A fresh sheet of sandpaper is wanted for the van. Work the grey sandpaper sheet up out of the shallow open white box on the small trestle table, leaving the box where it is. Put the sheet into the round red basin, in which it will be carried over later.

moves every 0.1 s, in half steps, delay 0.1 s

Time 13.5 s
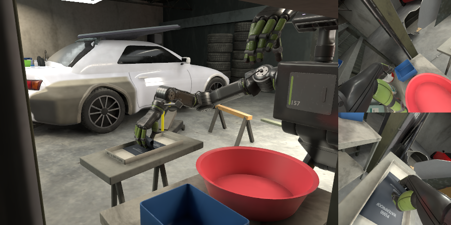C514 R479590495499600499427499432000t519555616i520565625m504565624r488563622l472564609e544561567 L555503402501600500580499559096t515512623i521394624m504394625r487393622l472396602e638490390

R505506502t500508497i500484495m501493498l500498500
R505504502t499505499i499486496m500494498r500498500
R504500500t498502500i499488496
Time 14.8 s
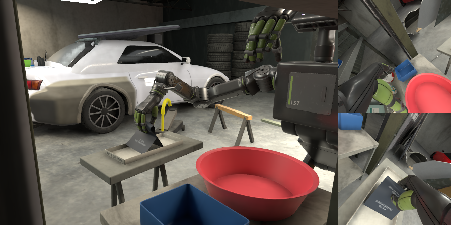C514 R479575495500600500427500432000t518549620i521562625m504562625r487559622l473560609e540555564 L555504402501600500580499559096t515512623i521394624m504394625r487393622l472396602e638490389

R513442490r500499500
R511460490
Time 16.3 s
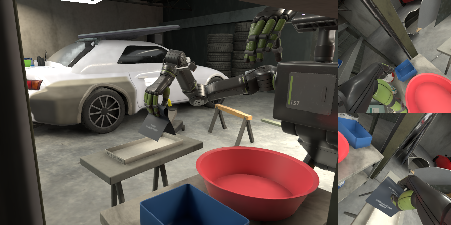C514 R493554481501600501432501427000t517549621i521561625m504561625r487558622l473559609e535550554 L555504402501600500580499559096t515512623i521394624m504394625r487393622l472396602e638490389

R578488421500488500500
R579492423500488500500
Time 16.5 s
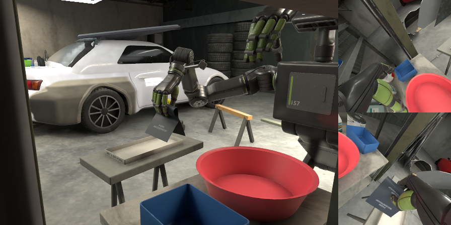C514 R501552472501600501435501424000t517549621i521561625m504561625r487558622l473559609e534550548 L555504402501600500580499559096t515512623i521394624m504394625r487393622l472396602e638490389

R579494423500488500500
R579496423500488500500
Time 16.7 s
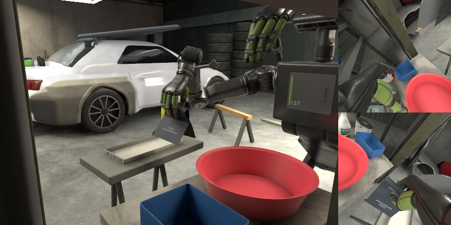C514 R510552464501600501439501421000t517549621i521561625m504561625r487558622l473559609e534551542 L555504402501600500580499559096t515512623i521394624m504394625r487393622l472396602e638490390

R581498422498488501500
R581498422498488501500
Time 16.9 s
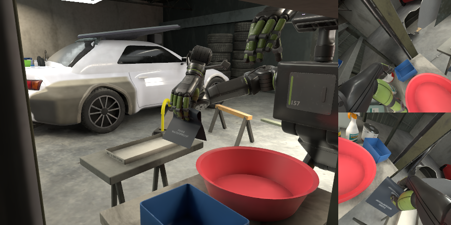C514 R518552455500600501442501418000t517549621i521561625m504561625r487558622l473559609e534551535 L555504402501600500580499559096t515512623i521394624m504394625r487393622l472396602e638490390

R579498423500488500500
R578496421500488500500
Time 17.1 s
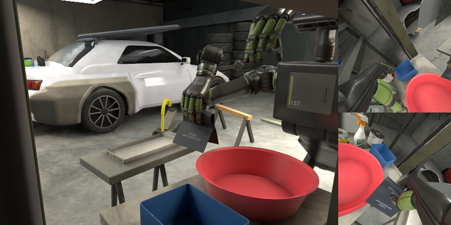C514 R527552447500600501446501416000t517549621i521561625m504561625r487558622l473559609e534551527 L555504402501600500580499559096t515512623i521394624m504394625r487393622l472396602e638490390

R576496422498490501500
R579500423497488499500
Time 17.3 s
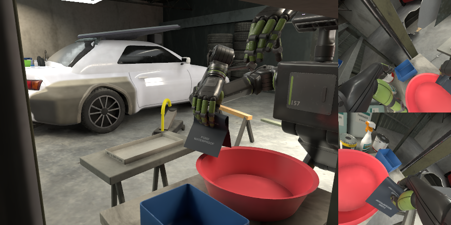C514 R535552438500600501450501414000t517549621i521561625m504561625r487558622l473559609e535551519 L555504402501600500580499559096t515512623i521394624m504394625r487393622l472396602e638490390

R578508426500488500500e521494433
R574522428500488500500e523496441
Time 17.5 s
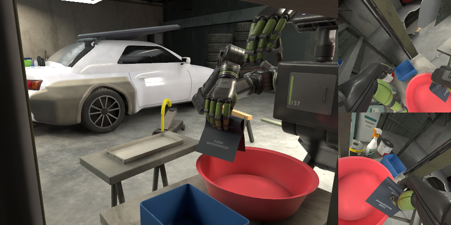C514 R543552429500600500454501411000t517549621i521561625m504561625r487558622l473559609e538550510 L555504402501600500580499559096t515512623i521394624m504394625r487393622l472396602e638490390

R567544435498488501500e516498464
R557566447498490501500e511506481
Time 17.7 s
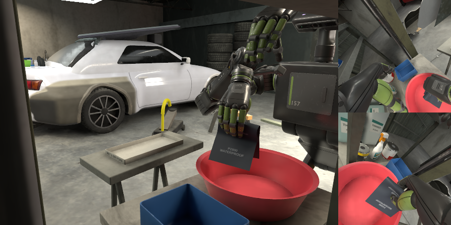C514 R551556421500600501458501409000t517549621i521561625m504561625r487558622l473559609e540550504 L555504402501600501580499559096t515512623i521394624m504394625r487393622l472396602e638490390

R538586464500494500500e512530497
R524598480499496498500e514550507
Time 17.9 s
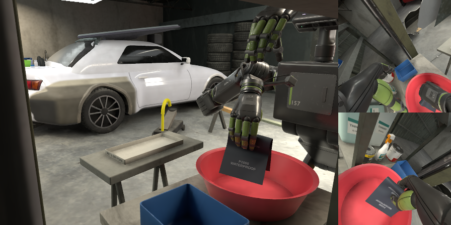C514 R557564416500600501461501408000t517549621i521561625m504561625r487558622l473559609e541550501 L555504402501600501580499559096t515512623i521394624m504394625r487393622l472396602e638490390

R512594492e511552519
R504582500
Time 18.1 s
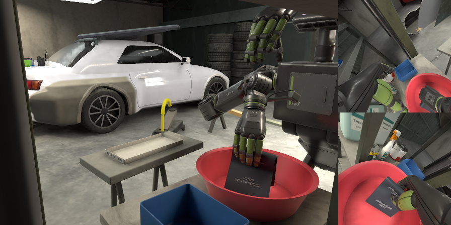C514 R559575414500600501462501408000t517549621i521561625m504561625r487558622l473559609e543555502 L555504401501600501580499559096t515512623i521394624m504394625r487393622l472396602e638490390

R501566502
R499554503
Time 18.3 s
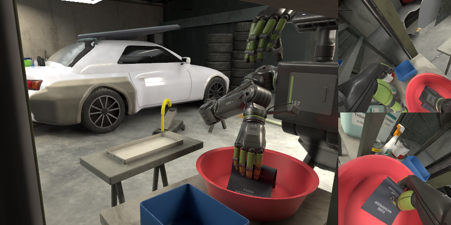C514 R559584414500600501462501408000t517549621i521561625m504561625r487558622l473559609e544560504 L555504402501600501580499559096t515512623i521394624m504394625r487393622l472396602e638490390

R499538503
R501524502i500494499
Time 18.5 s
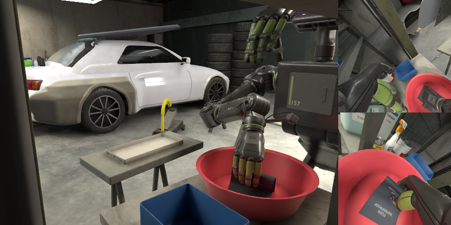C514 R559589414500600501462501408000t517549621i521561625m504561625r487558622l473559609e545563505 L555504402501600501580499559096t515512623i521394624m504394625r487393622l472396602e638490390

R501512502
hold
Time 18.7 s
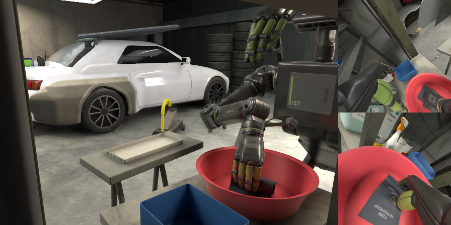C514 R559592414500600501462501408000t517548621i521561625m504561624r487558622l473559609e546565506 L555504402501600501580499559096t515512623i521394624m504394625r487393622l472396602e638490390

Rt499504499i499494498r500499500
Rm500498500
hold
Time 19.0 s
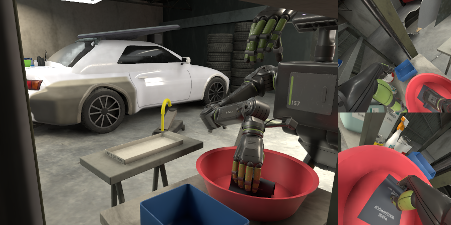C514 R559592414500600501462501408000t517548621i521560625m504561624r487558622l473559609e546565506 L555504402501600501580499559096t515512623i521394624m504394625r487393622l472396602e638490390

Ri500493498r500498499l500499500
Rt500505498m500497499
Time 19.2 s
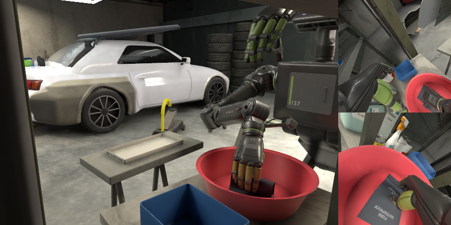C514 R559592414500600501462501408000t517548621i521560625m504561625r487558622l473559609e546565506 L555504402501600501580499559096t515512623i521394624m504394625r487393622l472396602e638490390

R499498503
Rl500499500
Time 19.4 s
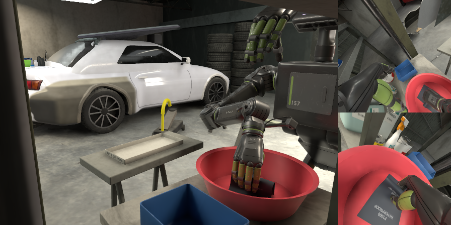C514 R559592414500600501462501408000t517548621i521560625m504560625r487557622l472558609e546565506 L555504402501600501580499559096t515512623i521394624m504394625r487393622l472396602e638490390

R501498502
hold
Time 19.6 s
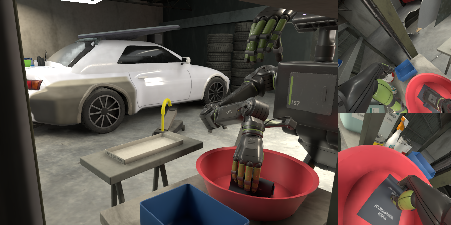C514 R559592414500600501462501408000t517548621i521560625m504560625r487557622l472558609e546565506 L555504402501600501580499559096t515512623i521394624m504394625r487393622l472396602e638490390

hold
Rt499502499i500495498m500499499r500501500l500502501
Rt499490501i500502499m500505500r500508501l499509501
Rt498476503i500511500m500512501r500513500l500515500
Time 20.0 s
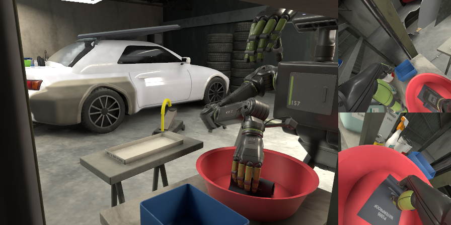C514 R559592414500600501462501408000t517548621i521560625m504560625r487557622l472558609e546565506 L555504402501600501580499559096t515512623i521394624m504394625r487393622l472396602e638490390

Rt499474503i500514501m500513501r500515500l499515500
Rl501510499
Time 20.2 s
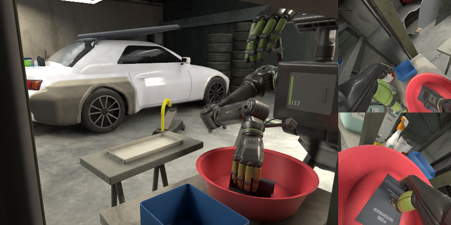C514 R559592414500600501462501408012t516537623i521564625m504566625r487564622l472567610e546565506 L555504402501600501580499559096t515512623i521394624m504394625r487393622l472396602e638490390

Rm500504500
hold
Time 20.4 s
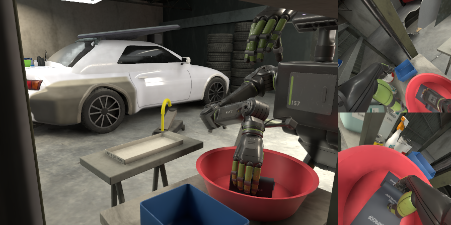C514 R559592414500600501462501408036t515522625i521573626m504573625r487573622l472575610e546565506 L555504402501600501580499559096t515512623i521394624m504394625r487393622l472396602e638490390

hold
hold
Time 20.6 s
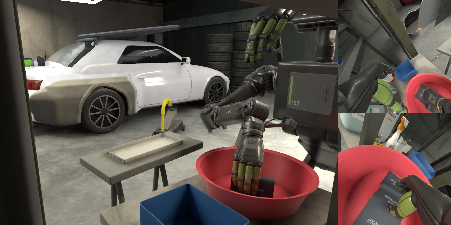C514 R559592414500600501462501408040t515520625i521574626m504574625r487575622l473577609e546565506 L555504402501600501580499559096t515512623i521394624m504394625r487393622l472396602e638490390

hold
R501490502t500489500i500510500m500510500r500511500l500510500
R501478502t500477500i500522500m500520500r500521500l500521497
R501460502t500473499i500526499m500529500r500528500l499525493
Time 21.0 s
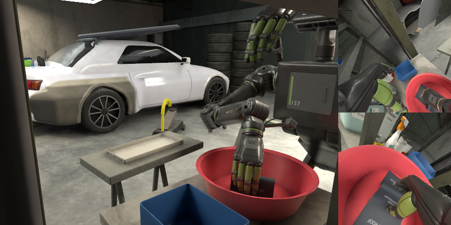C514 R559591414500600501462501408045t515517625i521577626m504577626r487577622l473580609e546565506 L555504402501600501580499559096t515512623i521394624m504394625r487393622l472396602e638490390

R501444502t500479498i500518499r500520499
R501426502m500511499r500511499
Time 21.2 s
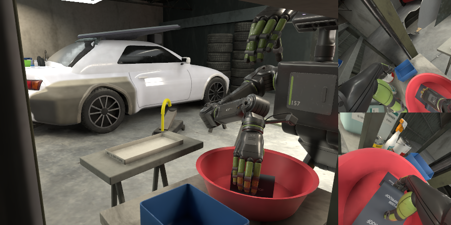C514 R559588414500600500462501408082t515498625i521596626m504595626r487596623l472598606e545563506 L555504402501600501580499559096t515512623i521394624m504394625r487393622l472396602e638490390

R500410500i500504499
R503400505
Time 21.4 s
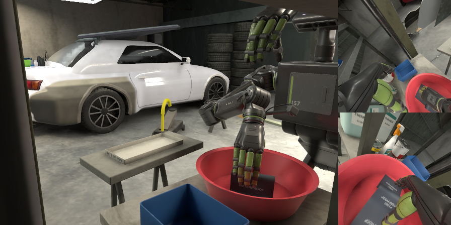C514 R559580414500600500462500408096t515489623i521604625m504605626r487606622l472604602e544560504 L555504402501600501580499559096t515512623i521394624m504394625r487393622l472396602e638490390

R506396513e481428487
R510406526e476422500
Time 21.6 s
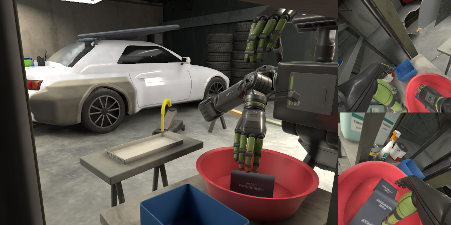C514 R559569415500600500462500408096t515488623i521605624m504606625r487607622l471604602e543554501 L555504402501600501580499559096t515512623i521394624m504394625r487393622l472396602e638490390

R515424542e482446509
R520446548e488472512
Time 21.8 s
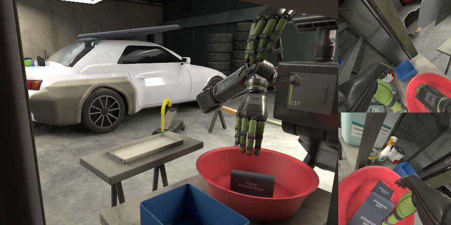C514 R560559417500600500462500408096t515488623i521606624m504606625r487607622l471604602e540545501 L555504401501600501580499559096t515512623i521394624m504394625r487393622l472396602e638490390

R519466544
R514482529
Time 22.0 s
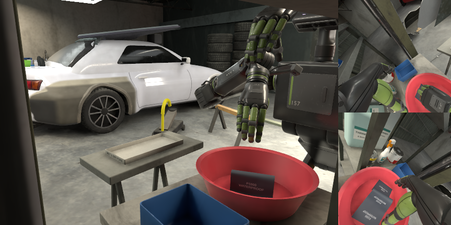C514 R562553422500600500462500408096t515488623i521606624m504606625r487607622l471604602e539542502 L555504402501600501580499559096t515512623i521394624m504394625r487393622l472396602e638490390

R506492513
hold
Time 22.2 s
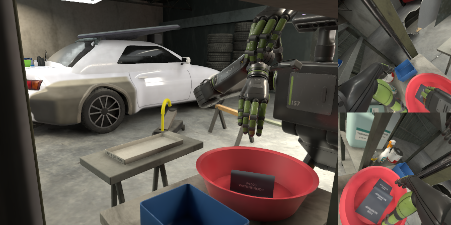C514 R563551425500600500462500408096t515488623i521606624m504606625r487607622l471604602e538541504 L555504402501600501580499559096t515512623i521394624m504394625r487393622l472396602e638490390

R501498502
hold
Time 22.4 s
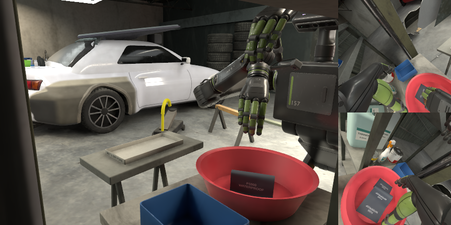C514 R563551426500600500462500408096t515488623i521606624m504606625r487607622l471604602e538541504 L555504402501600501580499559096t515512623i521394624m504394625r487393622l472396602e638490390

hold
hold
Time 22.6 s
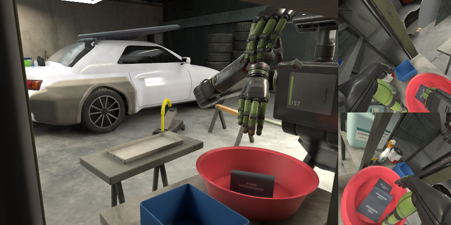C514 R564551426500600500462501408096t515488623i521606624m504606625r487607622l471604602e538541504 L555504402501600501580499559096t515512623i521394624m504394625r487393622l472396602e638490390

hold
hold
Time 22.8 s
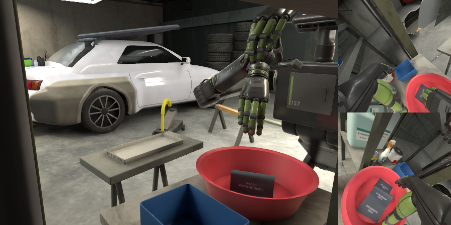C514 R564551426500600500462501408096t515488623i521606624m504606625r487607622l471604602e538541504 L555504402501600501580499559096t515512623i521394624m504394625r487393622l472396602e638490390

hold
hold
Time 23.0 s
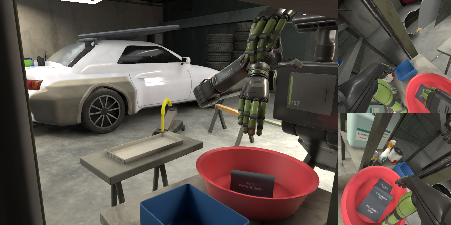C514 R564551426500600500462501408096t515488623i521606624m504606625r487607622l471604602e538541504 L555504402501600501580499559096t515512623i521394624m504394625r487393622l472396602e638490390

done
